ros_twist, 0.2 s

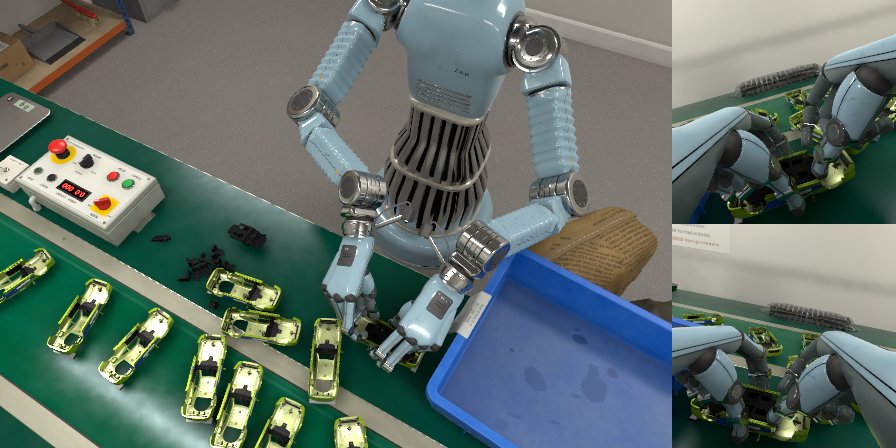R 775 120 58, 6 50 -86, 100 0 7, 7, tips 16 68 128, 16 112 128, 7 70 82, -9 63 72, -20 60 62. L 776 161 35, 6 -42 -90, -100 -3 -5, 49, tips 16 -54 129, 25 -119 128, 7 -120 127, -10 -64 58, -22 -63 51. Camera 1111 256 898, -49 -29 -82, -49 87 -1

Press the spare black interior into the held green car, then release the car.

right_twist: {linear: {x: 0.003, y: -0.038, z: -0.038}, angular: {x: -0.12, y: 0.01, z: 0.00}}
right_gripper: {position: 0.003}
right_thumb: {thumb_x: 0.000, thumb_y: 0.013, thumb_z: 0.001}
right_index: {index_x: 0.000, index_y: 0.000, index_z: 0.000}
right_middle: {middle_x: 0.000, middle_y: 0.000, middle_z: 0.000}
right_ring: {ring_x: 0.000, ring_y: 0.000, ring_z: 0.000}
right_little: {little_x: 0.000, little_y: 0.000, little_z: 0.000}
left_twist: {linear: {x: 0.000, y: 0.000, z: 0.000}, angular: {x: 0.00, y: 0.00, z: 0.00}}
left_gripper: {position: 0.034}
left_thumb: {thumb_x: 0.000, thumb_y: 0.000, thumb_z: 0.000}
left_index: {index_x: 0.000, index_y: 0.000, index_z: 0.000}
left_middle: {middle_x: 0.000, middle_y: 0.000, middle_z: 0.000}
left_ring: {ring_x: 0.000, ring_y: 0.000, ring_z: 0.000}
left_little: {little_x: 0.000, little_y: 0.000, little_z: 0.000}
